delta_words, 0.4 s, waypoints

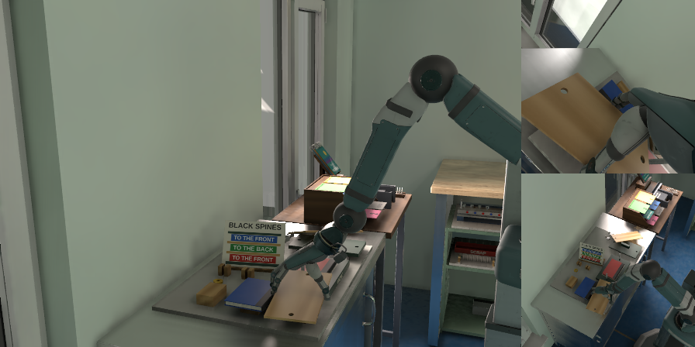R 87 589 1249, 1 100 8, -96 -2 27, 96, tips 15 -19 119, 21 111 121, 4 111 123. Base. Camera 667, 0 22 97, 100 2 0

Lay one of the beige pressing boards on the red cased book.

R left 26 up 43 away 24 tipnear 2 cw 5 tipleft 1t500515504i499486504m500493501 B500500500
